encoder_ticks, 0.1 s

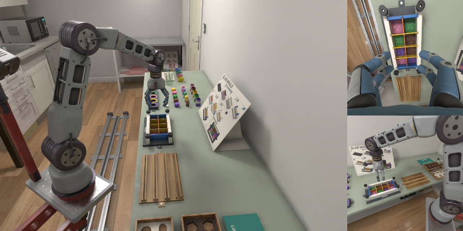R joints 9 17 100 0 63 48, 822 -77 182, 0 1 -100, 55 -84 0, 61, tips 18 -38 146, 18 38 146, -18 38 147, -18 -38 146. Torso joints 296. Base. Camera -8 -715 708, 73 47 -50, 54 -84 -1
2149,2241,3191,2053,2760,2590,61,18,-38,146,18,38,146,-18,38,147,-18,-38,146,296,0,0,2048

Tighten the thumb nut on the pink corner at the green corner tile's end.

done
